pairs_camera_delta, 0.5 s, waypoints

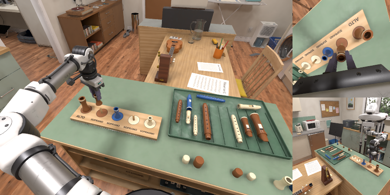R -249 -7 722, 0 73 68, -82 -39 42, 25. Base. Camera 645, 0 -73 -69

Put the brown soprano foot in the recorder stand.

position x=+0 y=+15 z=+17 rotation rx=+0.3 ry=-0.2 rz=+0.1 grip=-25 | base forward=+0 left=+0 turn_left=+0.0
